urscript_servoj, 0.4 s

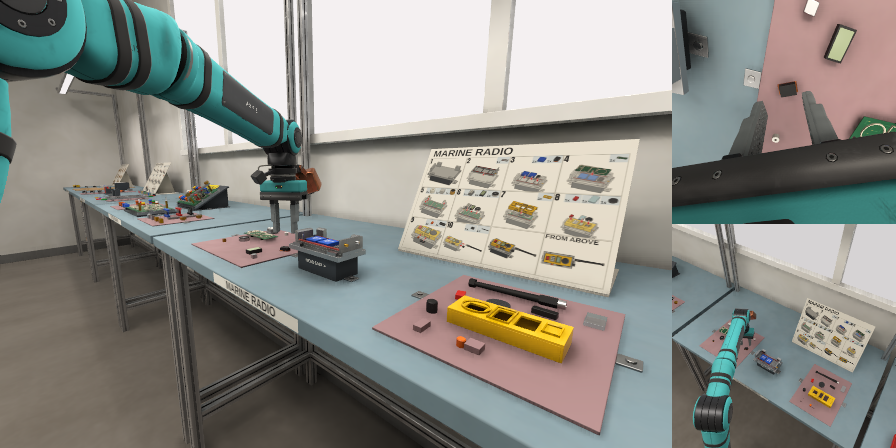R joints -34 15 85 0 79 3, 683 422 62, 0 -1 -100, -52 85 -1, 40. Camera 277 -254 216, 64 75 -18, 76 -65 -1
servoj([-0.5981, 0.2682, 1.4902, -0.0079, 1.3803, 0.0540])
rq_move(163)

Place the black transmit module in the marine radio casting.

servoj([-0.6011, 0.2778, 1.5115, 0.0003, 1.3490, 0.0904])
